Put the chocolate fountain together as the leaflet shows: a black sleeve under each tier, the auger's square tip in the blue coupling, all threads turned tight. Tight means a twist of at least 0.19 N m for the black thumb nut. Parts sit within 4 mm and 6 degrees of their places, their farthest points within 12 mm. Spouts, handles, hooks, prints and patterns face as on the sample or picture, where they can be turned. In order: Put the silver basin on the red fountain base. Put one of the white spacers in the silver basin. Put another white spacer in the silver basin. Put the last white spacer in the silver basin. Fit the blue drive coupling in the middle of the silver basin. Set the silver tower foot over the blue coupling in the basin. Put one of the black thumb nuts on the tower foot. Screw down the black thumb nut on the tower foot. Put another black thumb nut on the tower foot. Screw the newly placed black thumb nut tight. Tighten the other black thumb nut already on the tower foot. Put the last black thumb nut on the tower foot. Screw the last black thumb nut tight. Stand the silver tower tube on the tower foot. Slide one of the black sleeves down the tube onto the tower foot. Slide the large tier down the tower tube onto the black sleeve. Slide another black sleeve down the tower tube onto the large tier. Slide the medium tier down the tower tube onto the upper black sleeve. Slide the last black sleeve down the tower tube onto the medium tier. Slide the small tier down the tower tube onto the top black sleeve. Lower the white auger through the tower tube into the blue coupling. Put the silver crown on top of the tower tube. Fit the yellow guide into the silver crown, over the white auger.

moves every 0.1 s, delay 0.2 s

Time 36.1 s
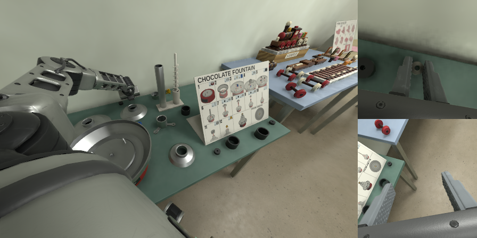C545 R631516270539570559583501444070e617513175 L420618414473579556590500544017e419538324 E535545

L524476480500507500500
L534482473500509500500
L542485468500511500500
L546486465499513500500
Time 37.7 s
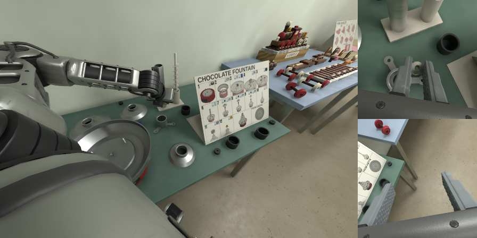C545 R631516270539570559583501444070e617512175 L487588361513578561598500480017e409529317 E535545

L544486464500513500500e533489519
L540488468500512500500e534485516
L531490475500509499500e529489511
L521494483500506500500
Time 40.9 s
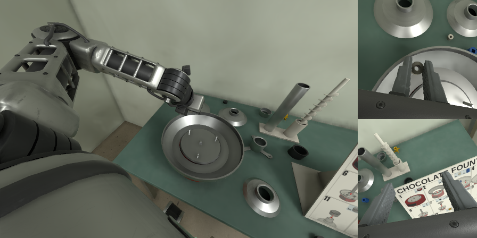C545 R631516270539570559583501444070e616512172 L514579339528578555589499455017e433523330 E535545

B500500537
R500500499 B500500528
L501500499 B500500519
B500500509
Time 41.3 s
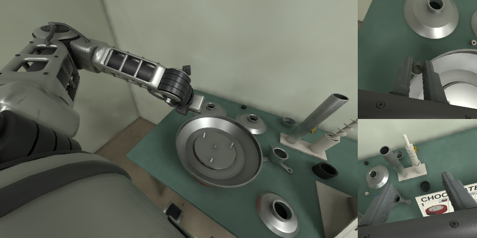C545 R631516270539570559583501444070e616512174 L514579339528578555589499455017e432523330 E535545

R501500499
hold
hold
hold
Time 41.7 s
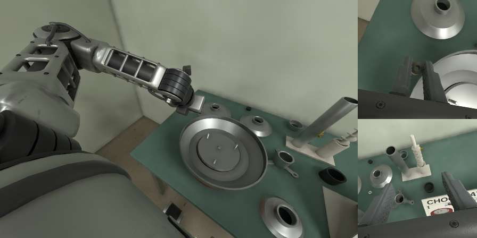C545 R631516270539570559583501444070e617512175 L514579339528578555589499455017e431523329 E535545

L508500494500502500500
L517501486500505500500
L528501477500508500500
L536501470500510500500e542495509
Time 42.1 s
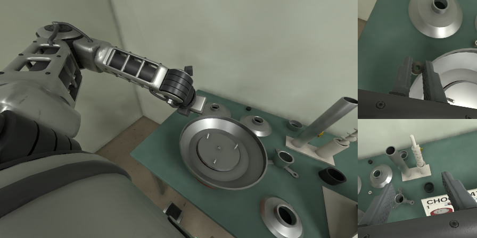C545 R631516270539570559583501444070e617512175 L516579337529578555588499453017e432522330 E535545

L542502465500512500500e551494507
L545502462500513500500e554497504
L546502461499513500500e554499500
L544502463499513500500e549500497
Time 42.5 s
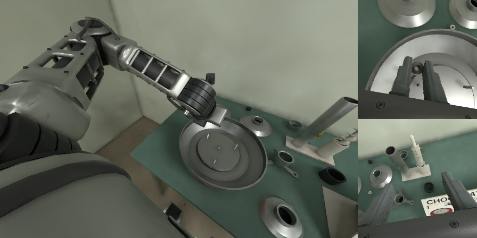C545 R631516270539570559583501444070e617512175 L532580324537578550580500440017e449521333 E535545

L537505469500511499500e541503495
L529508475500508499500e534505494
L518512485500505499500
L509514493500503500500
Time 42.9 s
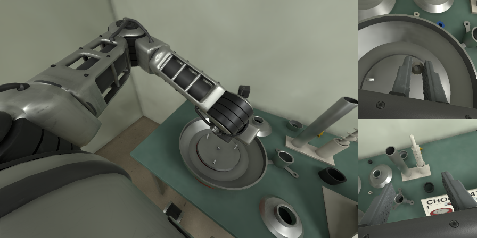C545 R631516270539570559583501444070e617512175 L550582309545578543569500428017e470521333 E535545

L502510498
L500504499
hold
hold
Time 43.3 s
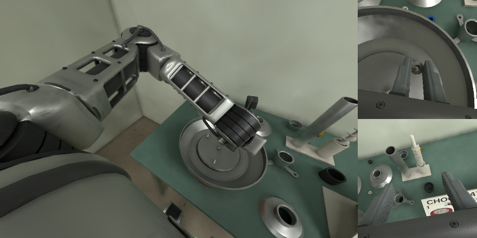C545 R631516270539570559583501444070e617512175 L553586306547578541566500425017e477524331 E535545

L500505501
L500511501
L500514500
L500513500
L500513500
